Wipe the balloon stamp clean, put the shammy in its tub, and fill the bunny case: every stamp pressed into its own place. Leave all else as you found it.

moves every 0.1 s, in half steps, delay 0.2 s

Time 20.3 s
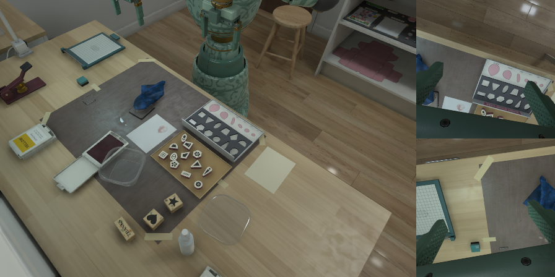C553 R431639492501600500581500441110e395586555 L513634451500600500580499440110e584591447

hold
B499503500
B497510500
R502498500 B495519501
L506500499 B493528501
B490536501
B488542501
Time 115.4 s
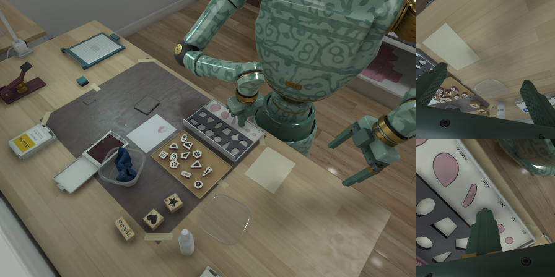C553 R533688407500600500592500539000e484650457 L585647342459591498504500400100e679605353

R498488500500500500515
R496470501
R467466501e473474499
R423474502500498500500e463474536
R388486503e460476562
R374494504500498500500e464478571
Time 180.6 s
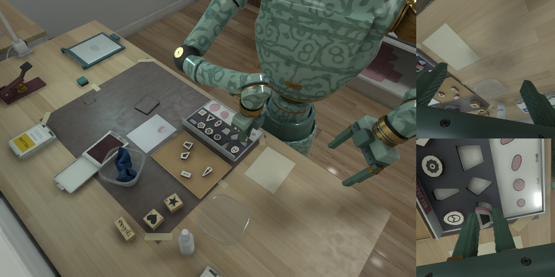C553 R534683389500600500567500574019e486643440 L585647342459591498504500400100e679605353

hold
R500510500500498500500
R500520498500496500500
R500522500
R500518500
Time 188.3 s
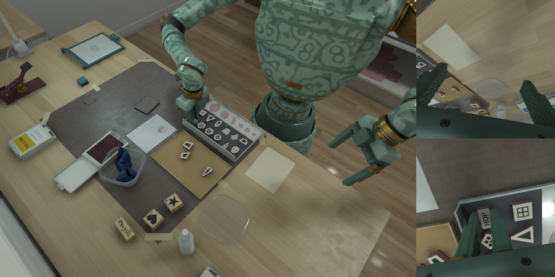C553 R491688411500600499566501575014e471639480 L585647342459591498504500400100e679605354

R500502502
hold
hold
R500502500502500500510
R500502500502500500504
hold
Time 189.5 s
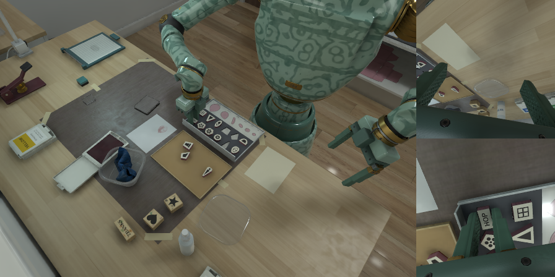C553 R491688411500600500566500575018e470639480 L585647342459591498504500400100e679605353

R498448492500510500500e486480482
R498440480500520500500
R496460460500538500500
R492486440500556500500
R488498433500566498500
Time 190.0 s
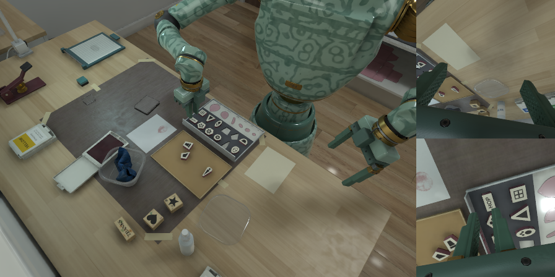C553 R490676408500600500574500567018e467634476 L585647342459591498504500400100e679605353

R488498433500566498500
R490498433498566500500e514502440
R490498431498566500500e516502439
R490498433498566500500e516496441
R488500435498566500500e519494443
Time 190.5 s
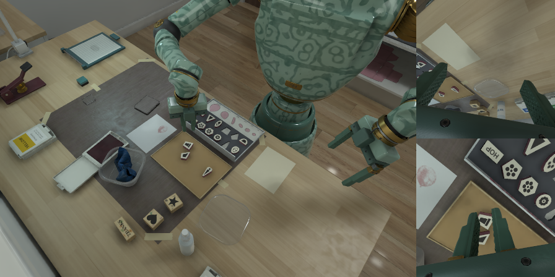C553 R488676390500600500599500513018e468632460 L585647342459591498504500400100e679605353

R490512443498558500500e522502450
R492524453498546500500
R496532472498528500500
R498532490
R500520500
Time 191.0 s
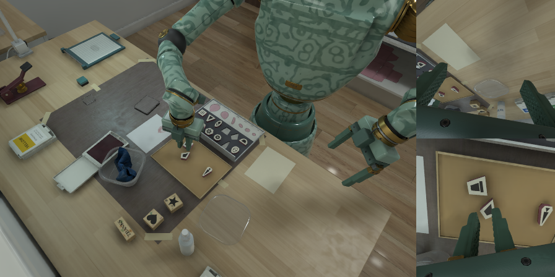C553 R485679374500600500592500462018e474632446 L585647342459591498504500400100e679605353

hold
hold
hold
R500510502500500500514
R498522500
R500524500
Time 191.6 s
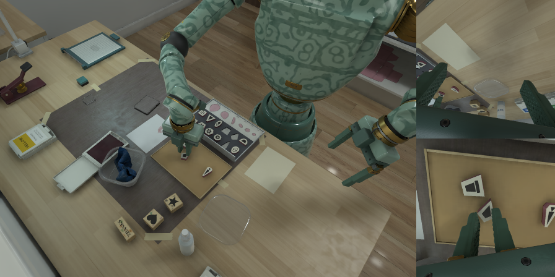C553 R485683374500600500592500460018e475634445 L585647342459591498504500400100e679605353

R500518500
R500510502
hold
hold
hold
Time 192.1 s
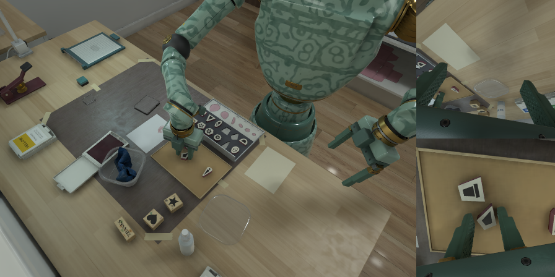C553 R485688374500600500592500460032e477637445 L585647342459591498504500400100e679605353

R500498500500500500483
hold
hold
hold
R500490502
R500474502500500500490
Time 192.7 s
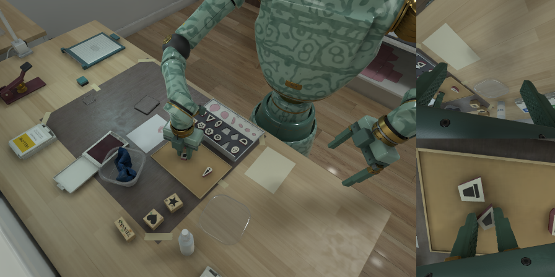C553 R485688374500600500592500460022e477637445 L585647342459591498504500400100e679605354

R514460509500498500500
R541452522500494500500
R569460537500492500500
R594482548502490500500
R608498555502486498500e504512509
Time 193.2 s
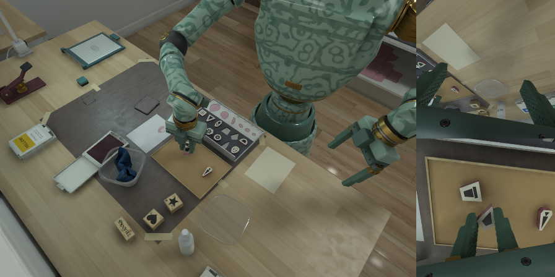C553 R489680376499600499593500462022e474634446 L585647342459591498504500400100e679605354

R610502559502486498500e509516504
R608506557502488500500e513514495
R603510554502488500500e518516488
R580518540502490498500
R541528522
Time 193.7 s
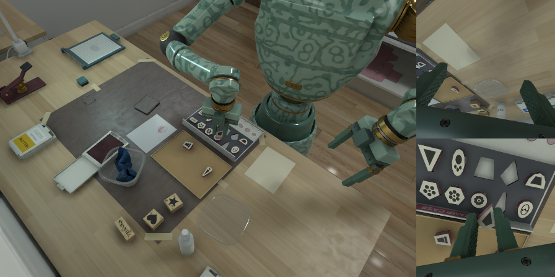C553 R516678390499600499596501473022e475636448 L585647342459591498504500400100e679605354

R516526509
R505514503
hold
hold
R500508498
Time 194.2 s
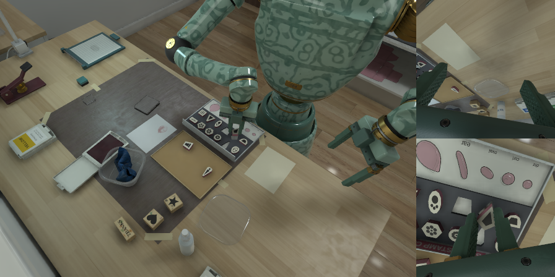C553 R527683396500600500597500477022e478640448 L585647342459591498504500400100e679605353

R499516496
R500518498
R500516500
R500514500
R500512500
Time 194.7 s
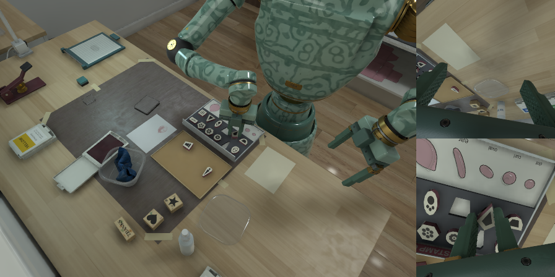C553 R527686395500600500597500477022e480642449 L585647342459591498504500400100e679605354

R500512500
R500516500
R500518500
R500516500
R500510500
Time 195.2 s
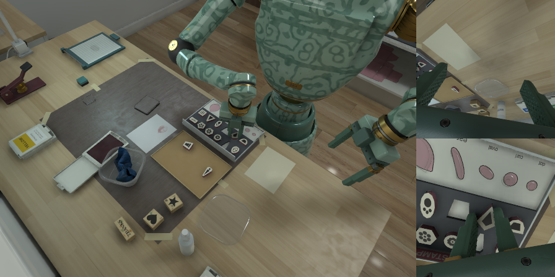C553 R527688395500600500597500477022e480643449 L585647342459591498504500400100e679605354

R500502500
R500500500
hold
hold
R500500502500500500510
R500500502500500500504
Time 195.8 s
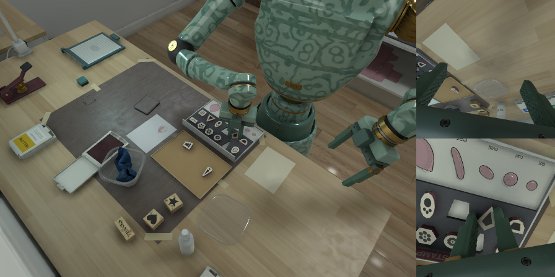C553 R527688395500600500597500477022e480643449 L585647342459591498504500400100e679605353

hold
hold
hold
R500496500
R500492500
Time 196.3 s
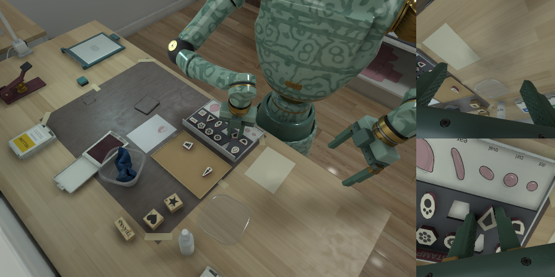C553 R527688395500600500597500477026e480643449 L585647342459591498504500400100e679605353

R498480498e496494493
R494468491500502500500e493486485
R475466460500510500500e494476473
R454472428500516500500e502474463
R440484408500520500500e511482457
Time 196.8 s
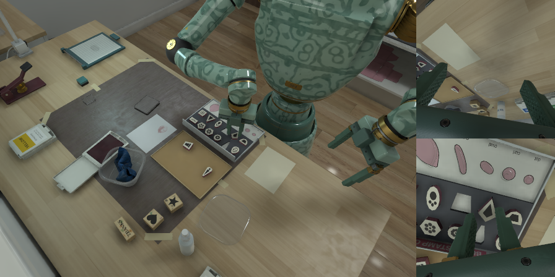C553 R525683393500600500597500475026e479641448 L585647342459591498504500400100e679605353

R434494399500522500500e521486453
R436498399498522500500e526488450
R442500408498520500500e530488449
R458508437498514500500
R474514465498508502500
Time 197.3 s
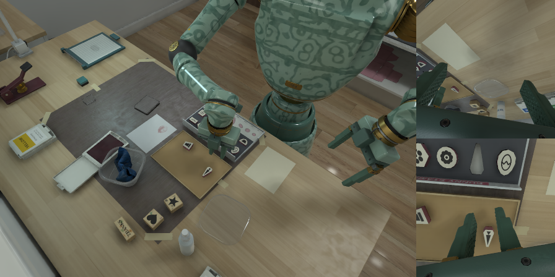C553 R509681368500600501590500457026e483635435 L585647342459591498504500400100e679605353

R488512484
hold
R500500500498500500500
hold
R500500502
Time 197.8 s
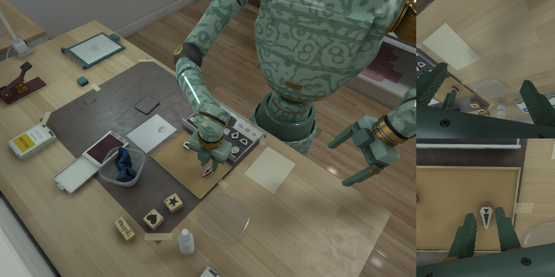C553 R505683360500600500588500452026e487635430 L585647342459591498504500400100e679605353

R502510500
R502520498
R502524498
R500520500
hold
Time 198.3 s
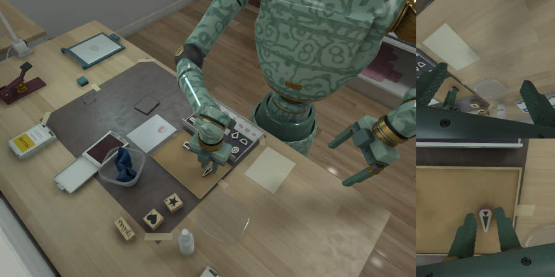C553 R505686360500600500588500452026e488636430 L585647342459591498504500400100e679605353

R500502500
hold
hold
R500498502500500500483
hold
hold
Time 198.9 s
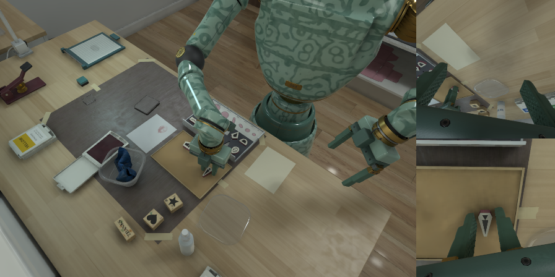C553 R505688360500600500588500452026e489637430 L585647342459591498504500400100e679605353

hold
R500496500
R500480502500498500500
R503462504500492500500
R506454509500468500500
R508456517500442500500
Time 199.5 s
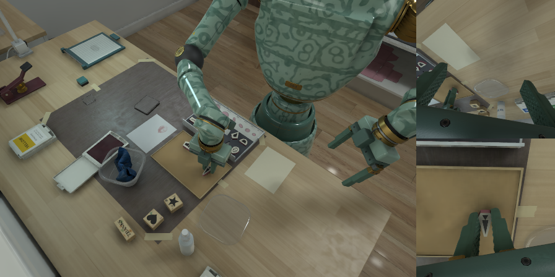C553 R505684360500600500589500455016e487635430 L585647342459591498504500400100e679605353

R510464520500430500500
R512476520502428500500
R510486520502428502500e498506509
R510490520500428502500e500510510
R510492520500428502500e500510510
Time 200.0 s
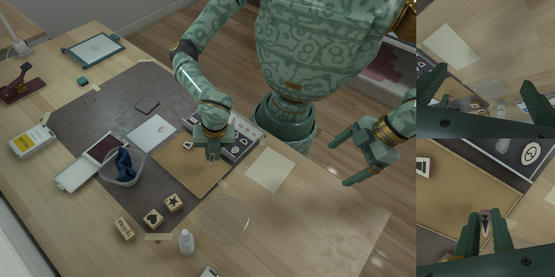C553 R507676364500600500600500509016e484633431 L585647342459591498504500400100e679605353

R510494520502426500500
R510498520502426500500
R510498520500428502500
R510498520500428502500e502514512
R510500520500428500500e506518511
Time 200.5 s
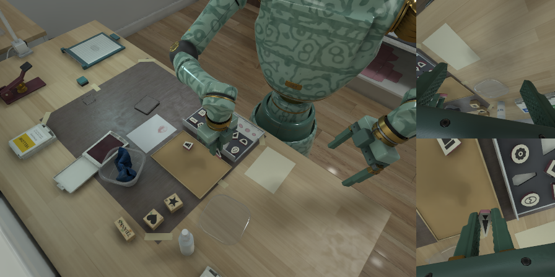C553 R510674370500600500571500570016e484635434 L585647342459591498504500400100e679605353

R512500520500428500500
R510500520500426502500e492500510
R510500518500426502500
R510502518502428500500
R510504520502428500500e492500512
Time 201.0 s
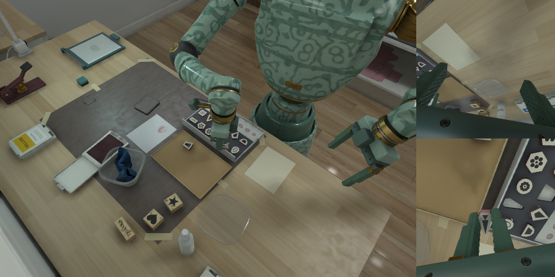C553 R513674375500600500510500600016e483638438 L585647342459591498504500400100e679605353

R510506520500428500500e493502514
R510506520500426500500
R510510520500426500500e497506513
R510516520500428502500
R510522518500432502500
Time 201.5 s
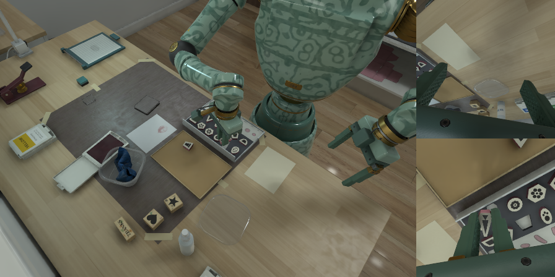C553 R515676380500600500444500583016e482640441 L585647342459591498504500400100e679605353

R509530512500450500500
R504534507500472500500
R501522504500488500500
hold
hold
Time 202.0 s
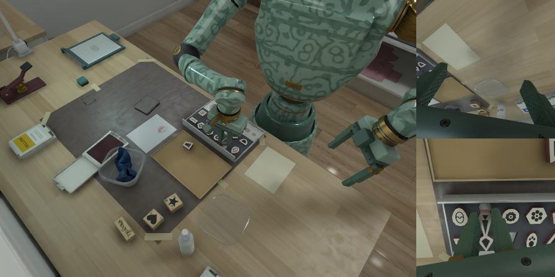C553 R517683384500600500413500549016e485645445 L585647342459591498504500400100e679605353

R500508500
R500516500
R500518500
R502516500
R500514500e514514507
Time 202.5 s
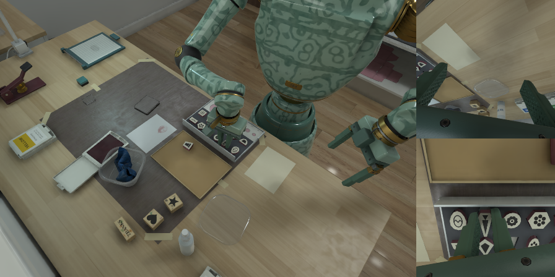C553 R517686384500600500413500549016e486647446 L585647342459591498504500400100e679605353

R500512500
R500516502
R500518502
hold
hold
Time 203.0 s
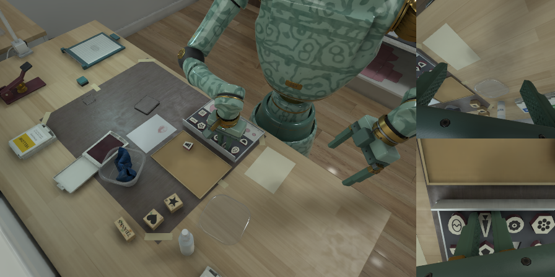C553 R517688384500600500413500549016e488649447 L585647342459591498504500400100e679605354

R500506502
R500500502
R500498502
hold
hold
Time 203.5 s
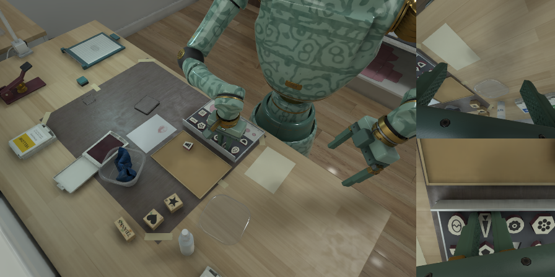C553 R517688384500600500413500549016e488649447 L585647342459591498504500400100e679605353

hold
R500498500500502500510
R500498500500502500504
R500496502500500500500
R500492502
R500486500
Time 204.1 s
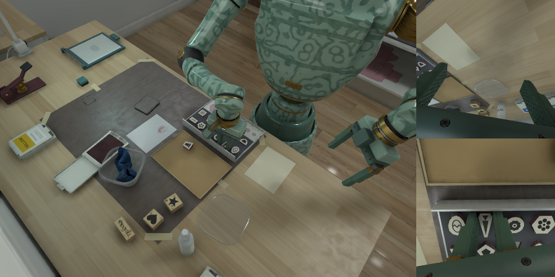C553 R517688384500600500413500550020e488649447 L585647342459591498504500400100e679605354

R500484500
R500484502
R498488502
hold
hold
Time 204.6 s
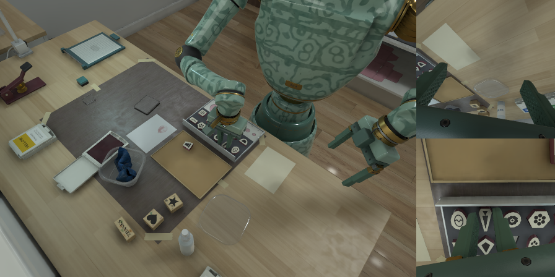C553 R517684384500600500413500550020e486647446 L585647342459591498504500400100e679605354

R502500500
R502500500500500500480
hold
hold
hold
R500500502
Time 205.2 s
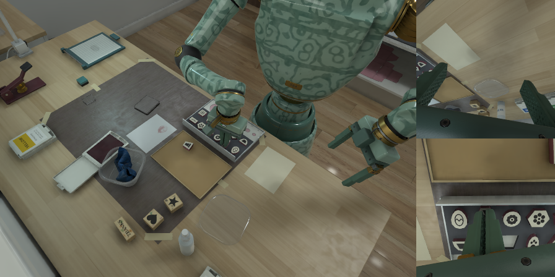C553 R517684384500600500413500550000e486646446 L585647342459591498504500400100e679605354

R506500509
R512500516
R511506512
R505512505
R500514502
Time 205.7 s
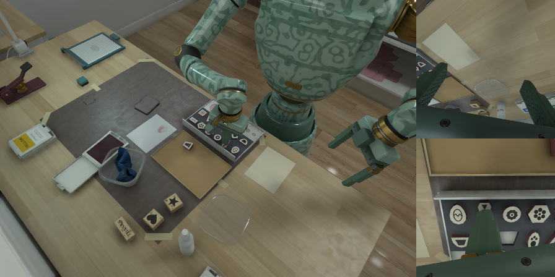C553 R519685386500600500413500549000e486647447 L585647342459591498504500400100e679605354

R500516500
R500516500e514516507
R500522500
hold
R500520502
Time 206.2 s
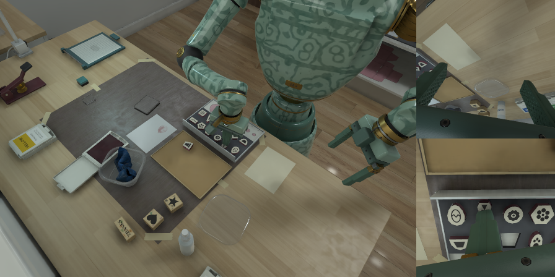C553 R519687386500600500413500550000e487649448 L585647342459591498504500400100e679605354

R500508502
R500494502
R500492502
hold
hold
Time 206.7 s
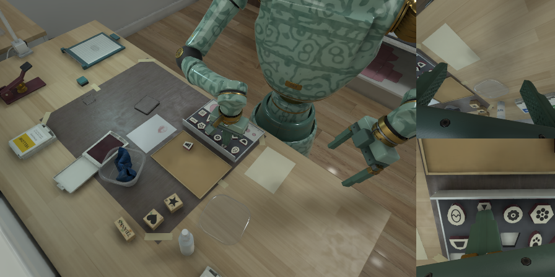C553 R519686386500600500413500550000e487648448 L585647342459591498504500400100e679605353

R500498500
R498496500
R494484501
R482472502
R444474504500498500500
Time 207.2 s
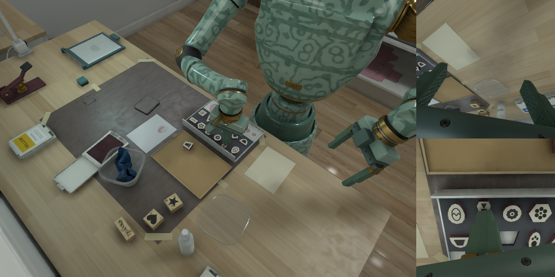C553 R519685386500600500413500550000e486648448 L585647342459591498504500400100e679605353

R406484508500496500500e469486535
R388492509500496500500e474494542
R392500510500496500500
R422510506
R454514504
